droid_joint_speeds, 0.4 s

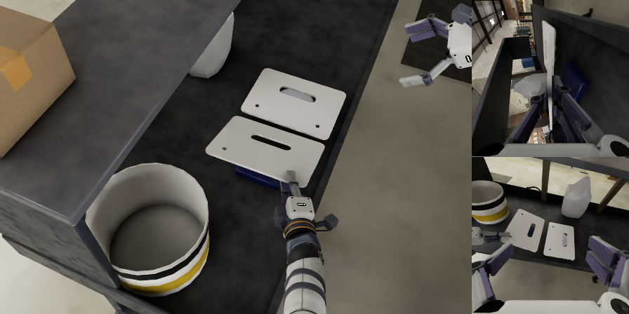R joints 17 90 -108 118 95 96 17, 380 -405 356, 80 2 -60, 13 -98 14, 120. L joints 135 5 53 92 -39 23 56, 519 -190 107, 42 -87 -26, -2 28 -96, 6. Torso joints 320. Camera 419 351 962, 23 -52 -82, -91 -41 1

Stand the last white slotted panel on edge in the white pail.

[-0.01, -0.05, 0.00, 0.00, -0.01, -0.02, -0.09, 0.08, 0.01, 0.00, -0.01, 0.03, 0.02, 0.07, -0.03, 1.00, 0.000]
